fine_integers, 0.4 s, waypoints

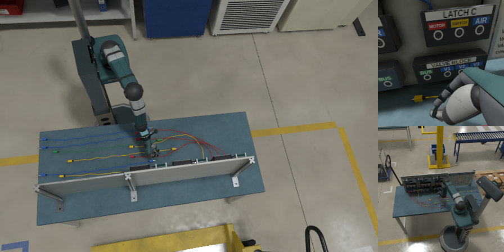R 196 -548 978, 61 -33 -72, -58 -80 -12, 0, tips 15 37 125, 16 55 126, 6 43 75. Base. Camera 37 -1050 2802, 21 32 -92, 95 -30 11
19615,-54834,97785,26511,-9319,11134,0,1505,3735,12470,1646,5543,12568,617,4327,7456,0,0,0

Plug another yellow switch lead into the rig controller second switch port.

16666,-55031,97314,26841,-7856,9493,0,1523,3736,12474,1644,5560,12573,614,4330,7469,-26,0,-3
